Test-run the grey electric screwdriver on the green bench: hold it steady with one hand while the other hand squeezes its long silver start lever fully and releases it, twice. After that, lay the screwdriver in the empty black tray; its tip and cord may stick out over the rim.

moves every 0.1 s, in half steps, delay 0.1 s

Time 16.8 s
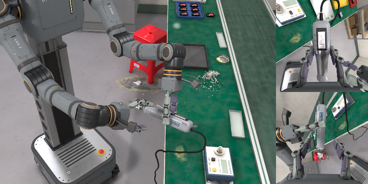C541 R505687429575547546474585454074e410677464 L528696437495582443452448430047e483678528

R446464470 L532522632499542494500
R470478486 L533522638499544492500
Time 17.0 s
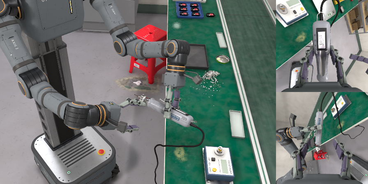C541 R498684425575547546474585454074e406678461 L531698446490582443443449436047e486682534

L533522640501546492500
L531522640501548492500
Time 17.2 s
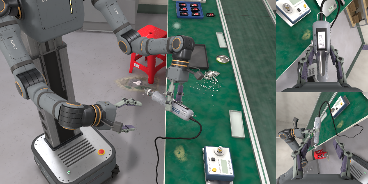C541 R496682424575547547475585454074e404677459 L535701460484582445432450446047e492685547

L529522639501548492500
L527520639499548492500
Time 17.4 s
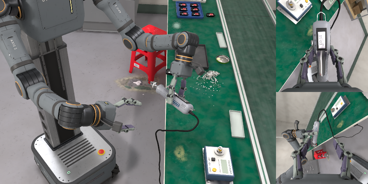C541 R496682424575547547475585454074e404677458 L537702469480582447426452453047e495686552

R496498501 L527520639499548492500
L525520639499548494500
